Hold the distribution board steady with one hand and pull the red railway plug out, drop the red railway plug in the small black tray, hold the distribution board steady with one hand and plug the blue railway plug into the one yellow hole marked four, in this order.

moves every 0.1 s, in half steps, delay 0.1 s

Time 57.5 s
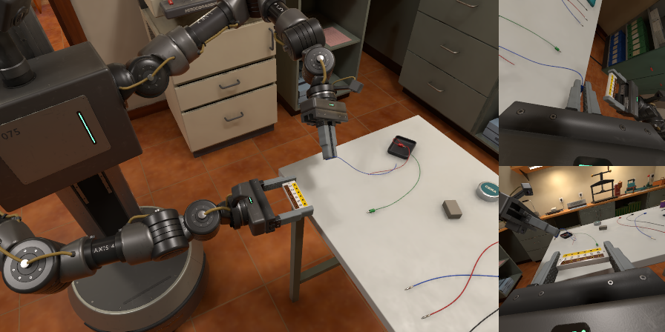C546 R519647370595505530530499405080e392645332 L536643392504555417421450463006e499591503

L469476469463542473500
L469476471463542473500
L469476471463540475500
L467478471463540475500
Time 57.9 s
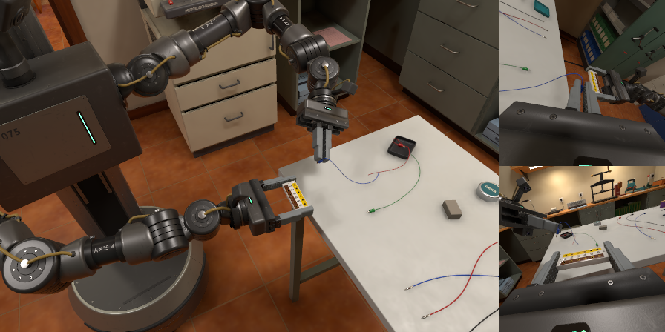C546 R519647370595505530530499405080e392645332 L529638386486533407408462501006e501599503

L467478473463542473500
L467482471465542473500
L465488469465540475500
L467500467470534479500
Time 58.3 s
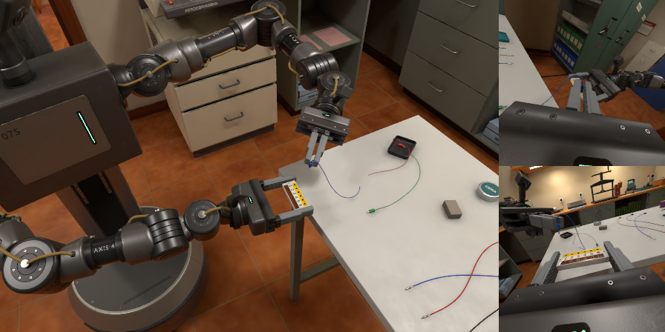C546 R519647370595505530530499405080e392645332 L522634379460512409409487539006e508615496

L470508465474528482500
L478518462485518489500
L486524463493508495500
L495524468
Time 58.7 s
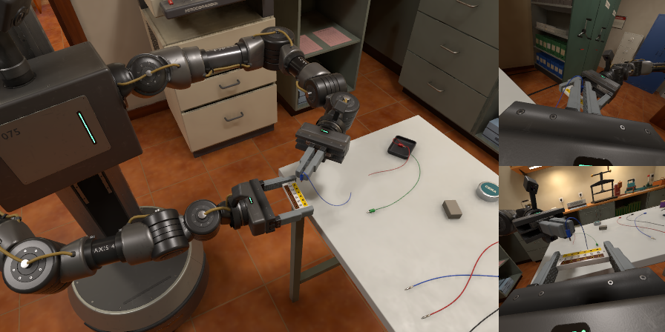C546 R519647370595506530530499405080e392645332 L518636372448505415414500552006e511626489

L497522474500500500500
L498514484
hold
hold
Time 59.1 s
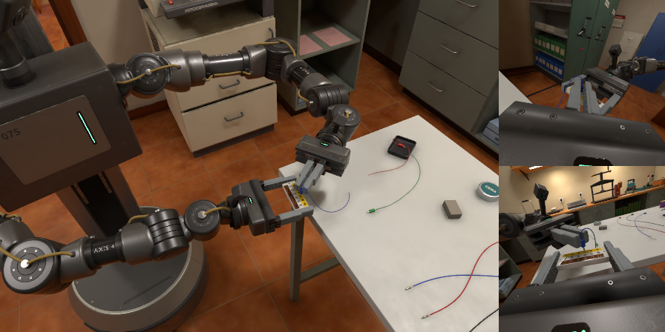C546 R519647370595505530530499405080e392645332 L517640368448505415415500552006e512632484

hold
hold
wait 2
L498502500
hold
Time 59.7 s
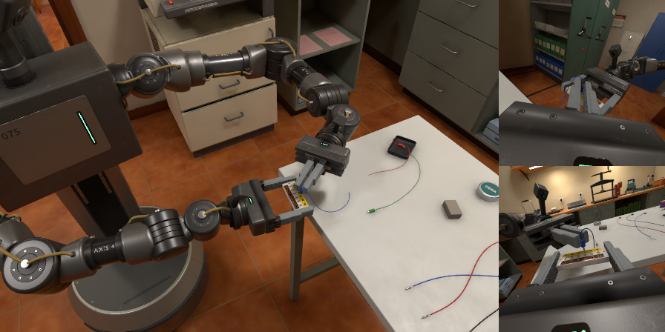C546 R519647370595505530530499405080e392645332 L517640368448505415415500552006e512631484

hold
hold
L500502500
L500506500
L500510500
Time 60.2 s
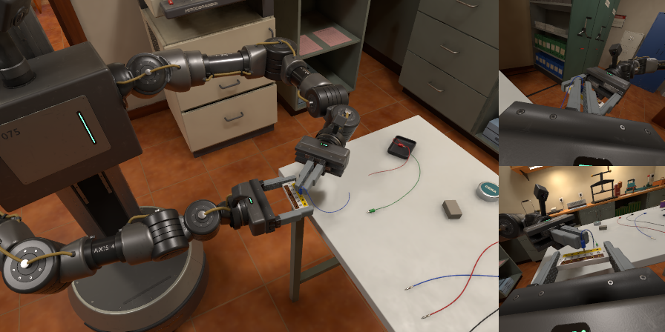C546 R519647370595506530530499405080e392645332 L517641368448505415415500552006e512632484

L500510500
L498512500
L498512500
L498514500
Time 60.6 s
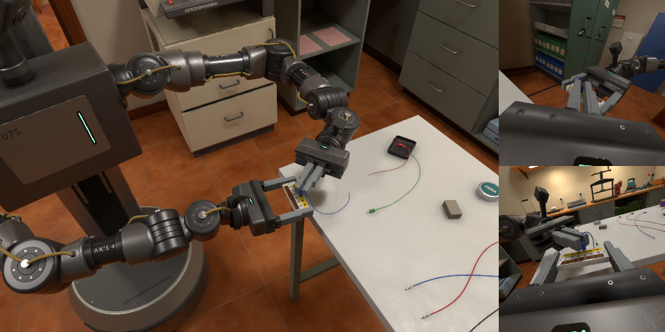C546 R519648370595506530530500405080e392645332 L517642368448504415415501552006e512632484

L500514500
hold
L500508500
hold
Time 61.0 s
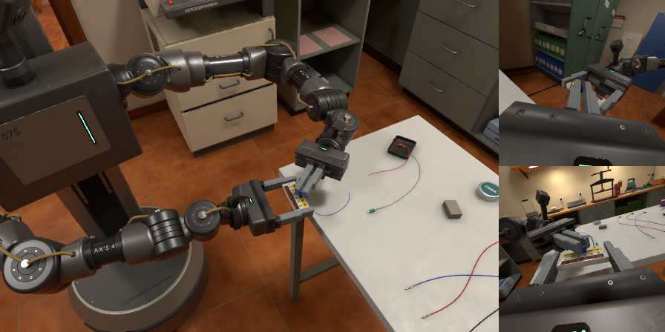C546 R519648370595506530530500405080e392645332 L517643368448504415415501552006e512633484

hold
L498502500
L498498500
L498496500
L500494500
hold
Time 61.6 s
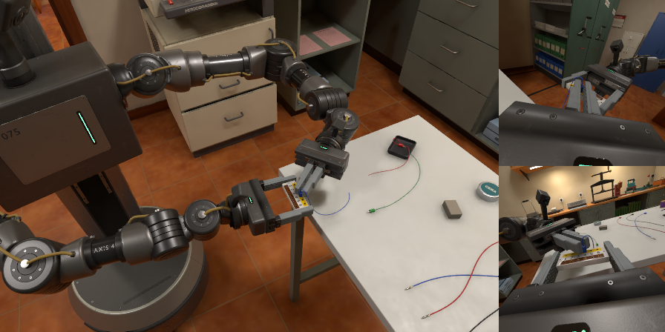C546 R519647370595505530530500405080e392645332 L517643368448504415415500552006e512632484

hold
hold
L498498500500500500510
L498498500500500500509
hold
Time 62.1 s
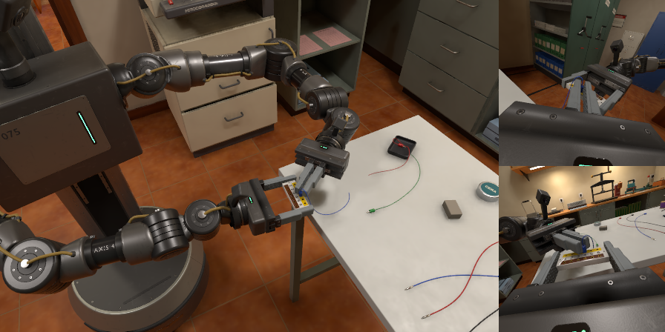C546 R519647370595505530530499405080e392645332 L517642368448505415415500552016e512632484

hold
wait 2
L505496508
L512492521
L515488527504496500500
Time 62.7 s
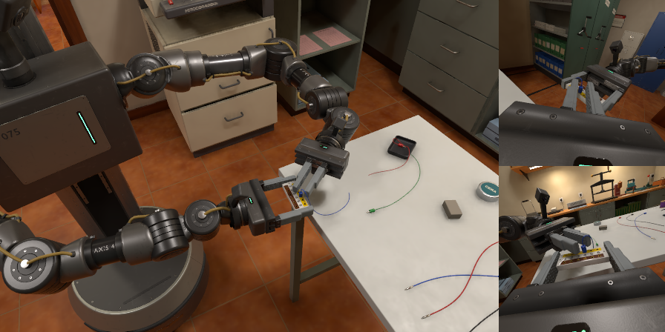C546 R519647370595505530530499405080e392645332 L517642368448505415415500552015e512632485

L510484523512488499500
L501478514526478495500
L492470505536468494500
L488470499542464494503
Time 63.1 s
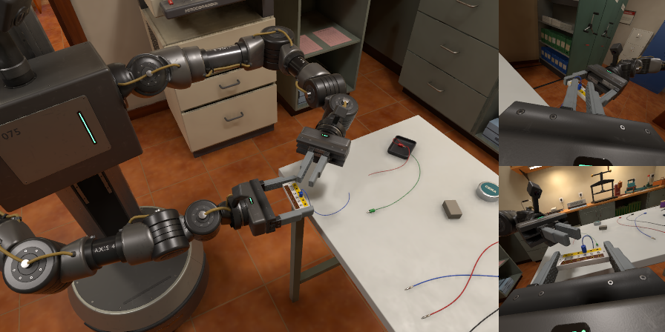C546 R519647370595505530530499405080e392645332 L519638373458516411410496542015e510620493

L486474497546460495500
L486484499548460495511
L486498503546460493500
L488504505542464494520
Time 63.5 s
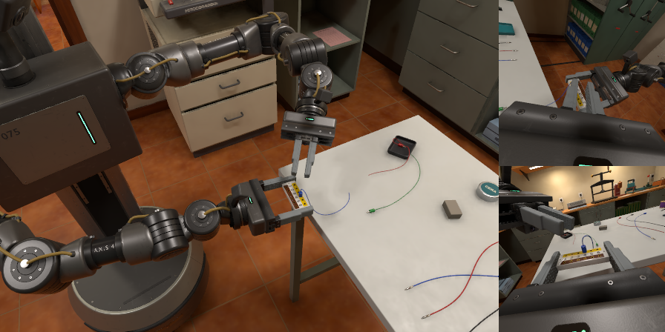C546 R519647370595505530530499405080e392645332 L516634373483545412401490514015e511619491

L491506507536470494500
L492504505532474495500
L490504503530476495518e526480421
L490502501526480497500e517450450
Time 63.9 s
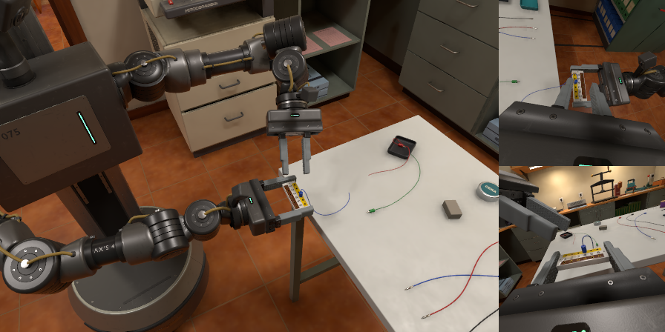C546 R519647370595505530530499405080e392645332 L515635374501563423401493492036e515623478

L492502501522484498500e506432475
L492502503520486498500e500426480
L492502505518484498503e496426484
L492500503516486498500e494432484
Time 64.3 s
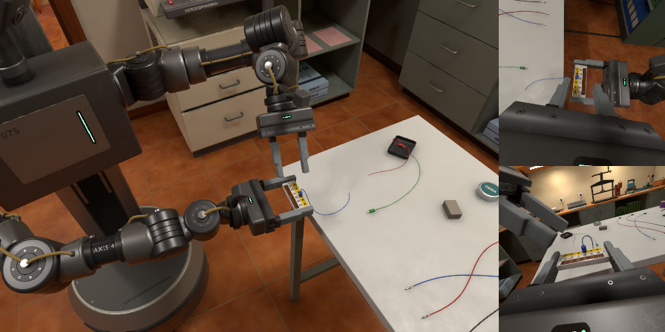C546 R519647371595505530530499405080e392645332 L513636374513576436403498477046e517608470

L494500503514488499500e494442484
L498500504
L500500502504496500500
hold
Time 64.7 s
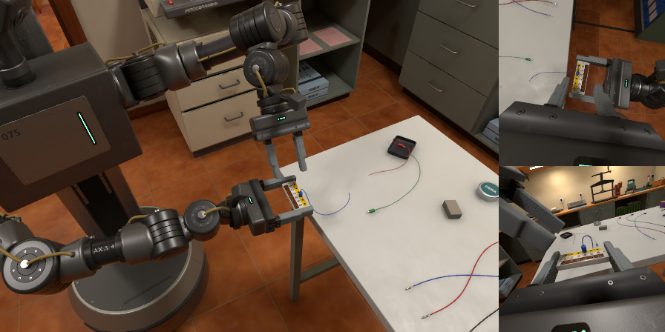C546 R519647370595505530530499405080e392645332 L512635375518580443404500470046e516600468

hold
hold
hold
L501516494e498496504
L503530488e501500506
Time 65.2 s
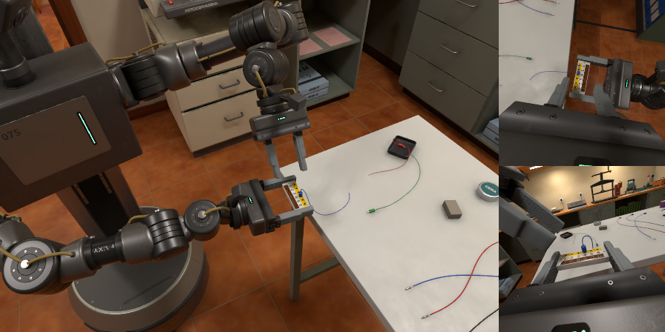C546 R519647370595505530530499405080e392645332 L513636375518580443405500470046e516600468

L505538485e500502504
R500500500 L503540488e500502504
L503534492
L502528496
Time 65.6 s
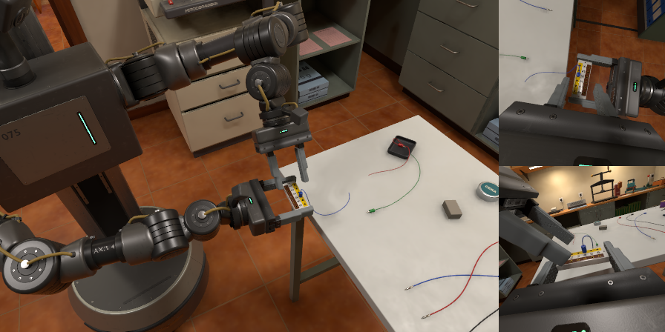C546 R519647370595505530530499405080e392645332 L514643372518580443405500470046e516600468

L500516498
hold
hold
L500500500500500500460
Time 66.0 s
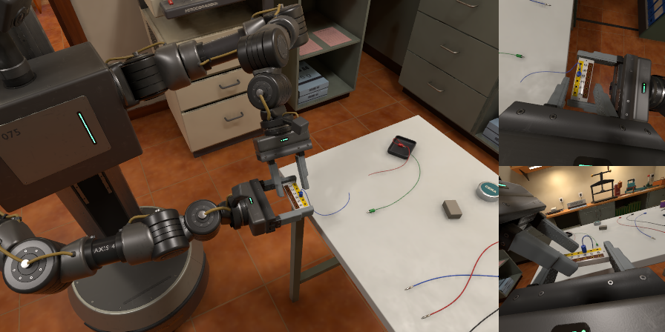C546 R519647370595505530530499405080e392645332 L514647372518580443405500470046e516601468

L500500500500500500460
L500500500500500500460
L500498500500500500460
hold
hold
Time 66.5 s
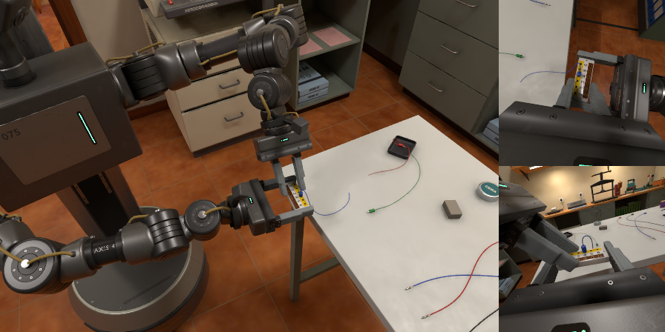C546 R519647370595505530530500405080e392645332 L514647372518580443405500470030e516601468

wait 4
R498500500500500500516
hold
hold
hold
L498500500
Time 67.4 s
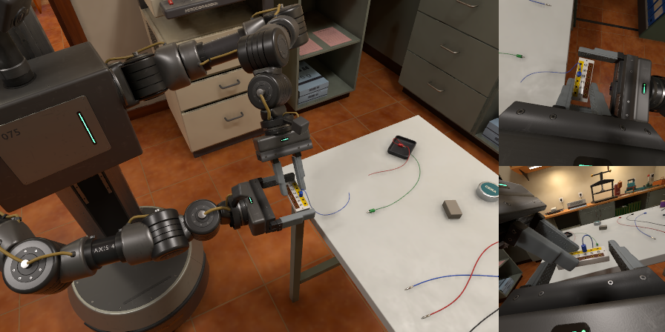C546 R519647371595506530530500405096e392645332 L514647372518580443405500470030e516601468

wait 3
R494498497
R479498492
R460498486 L500490500
R442496480 L502476500
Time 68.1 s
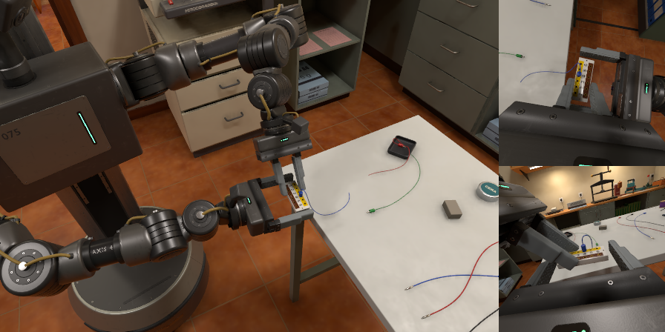C546 R516647370595506530530499405096e389646328 L514647372518580443405500470030e516601468

R432496479 L517470506500498500500
R432496479 L546480520500492500500
R444498483 L574496533500486500500
R461498490 L591508543500484500500
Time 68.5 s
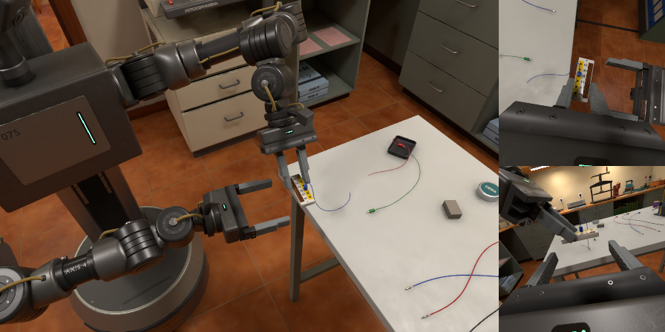C546 R503646365595505530530499405096e379649317 L520642374520580444406500467030e516602471

R477498494 L595514549500484500500
L594520553500482500500
R498500498 L592522555500482498500
L592526557500482498500
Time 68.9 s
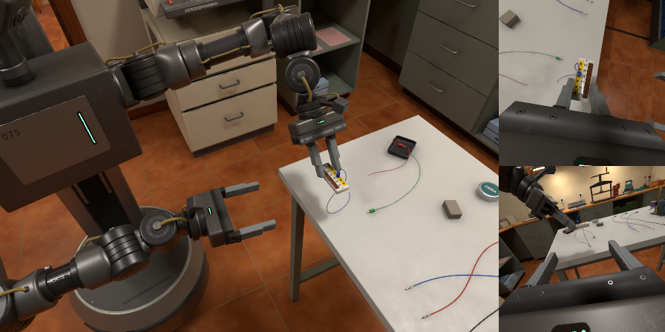C546 R499646364595506530530500405096e376649315 L539646384526581447410500456030e514607479

L582530556500484500500
L566542558500484500500
L542552554500486498500
L517558549500490498500
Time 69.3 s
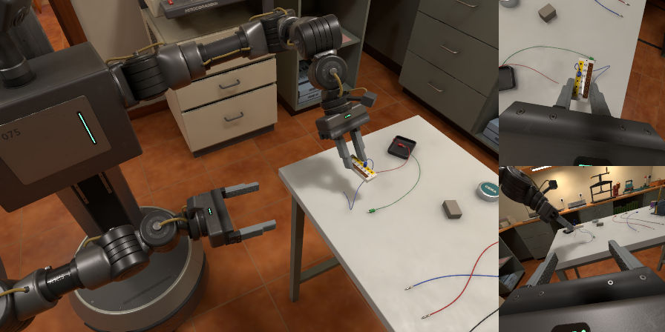C546 R499646364595506530530500405096e376650315 L555653396532581450416500446030e512612487

L502554536500494500500
L496540522500496500500
L495530515
L495524509
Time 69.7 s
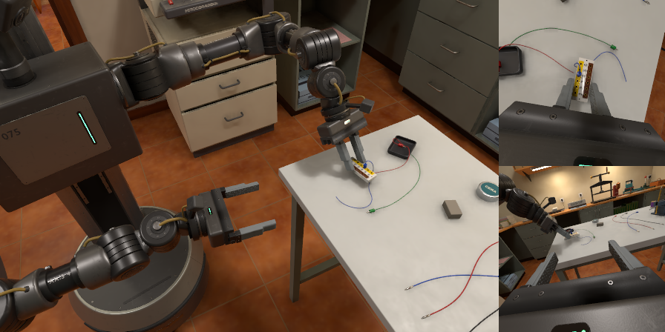C546 R499646364595506530530500405096e376649315 L556663403534580451418500442030e510616492

L494518505
hold
hold
hold
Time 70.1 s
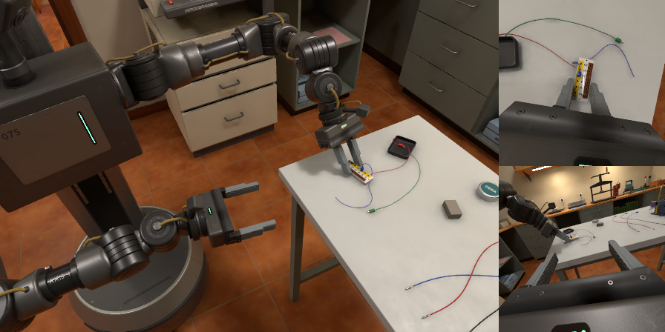C546 R499646364595505530530500405096e376649315 L555666404535580451418500442030e509617494

L500500500500500502516
hold
hold
L500500500502500500500
L500500500
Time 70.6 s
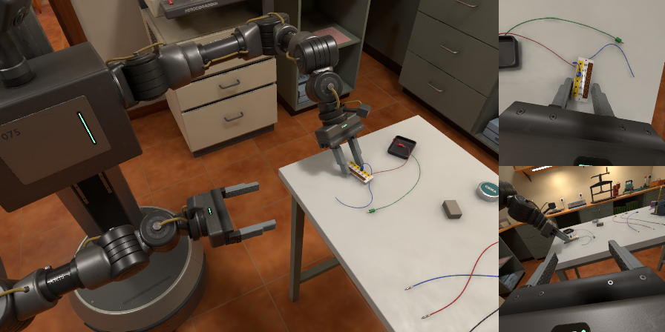C546 R499646364595505530530500405096e376650315 L555666404534581451418499442046e509617493

hold
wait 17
Le500502502
hold
Le500500502
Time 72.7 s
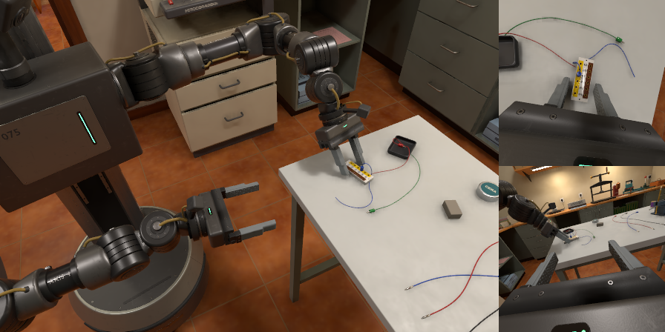C546 R499646364595505530530500405096e376650315 L555666404534581452418500442046e509617493

Le498500502
Le500500500
Le500500500
Le500500502
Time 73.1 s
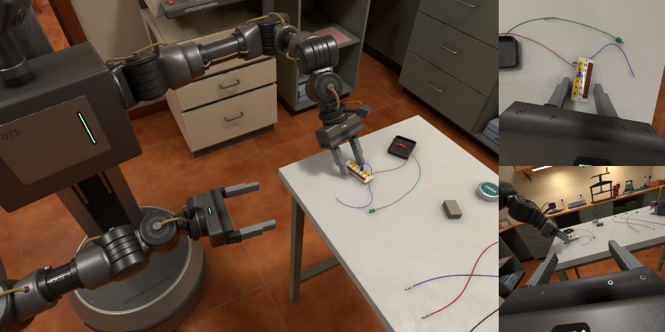C546 R499646364595505530530500405096e376650315 L555666404534581452418500442046e509617493

Le498502502
Le500502500
Le500500500
L500498500e500500500
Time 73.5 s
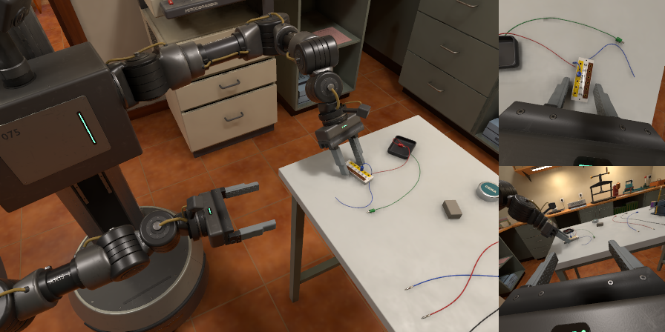C546 R499646364595505530530500405096e376650315 L555666404534581452418500442046e509617493

L498484502e500498500
L494466505e500496502
R498498500 L485442512e498492502
L476424518e496492504
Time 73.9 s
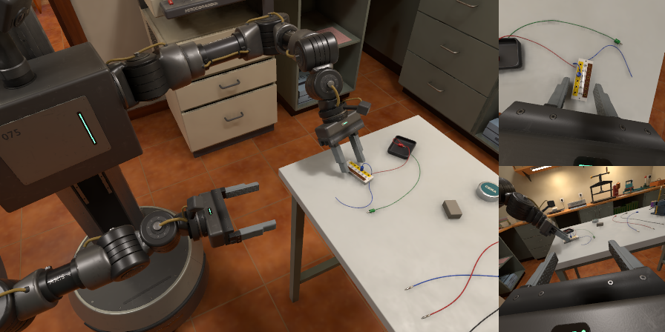C546 R499646364595506530530500405096e376650315 L555663404534581452418500442046e509616493

L465426528e493494511
L455436529500500500500e493496515
Re500500500 L456454524e461398548
L468470517e455378549
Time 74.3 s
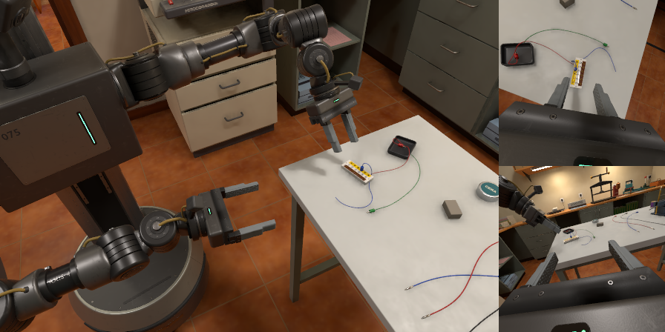C546 R499646364595505530530500405096e376650315 L547648409534580451418500442046e508615496

L477478510e456372543
hold
L479456490
hold
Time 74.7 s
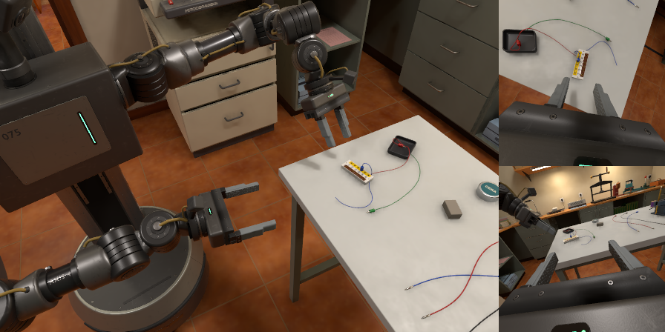C546 R499646364595506530530500405096e376650315 L546650415533580451421495439046e503610503

hold
hold
hold
hold
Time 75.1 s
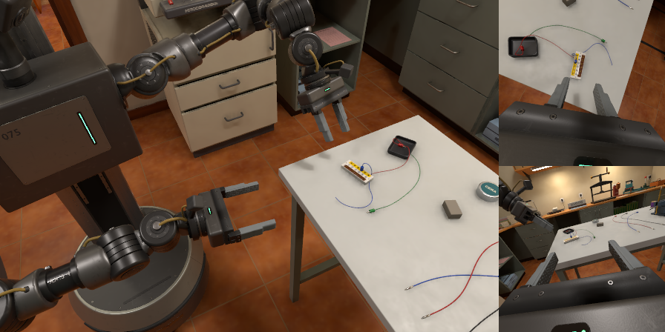C546 R499646364595505530530500405096e376650315 L544645411534581452418500442046e502599502

hold
hold
hold
hold
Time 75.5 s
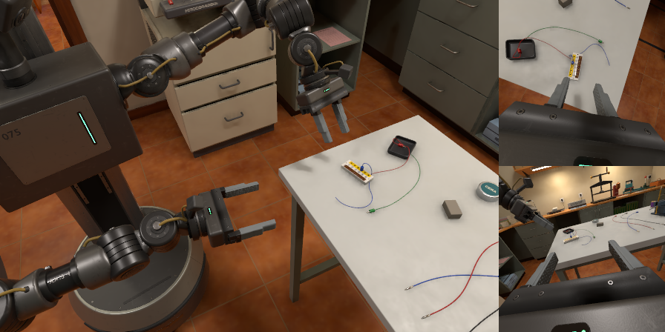C546 R499646364595505530530500405096e376650315 L544645411534581452418500442046e502599502

hold
hold
hold
hold
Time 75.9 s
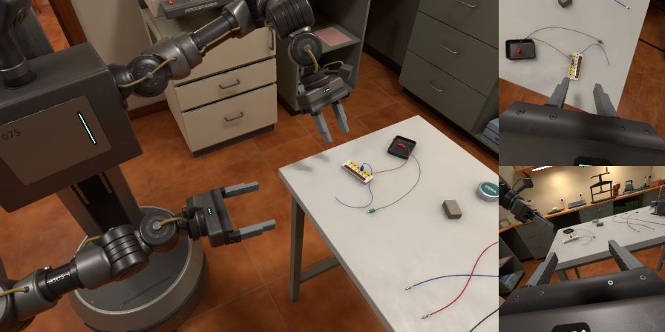C546 R499646364595505530530500405096e376650315 L544645411534581452418500442046e502599502

hold
hold
hold
hold
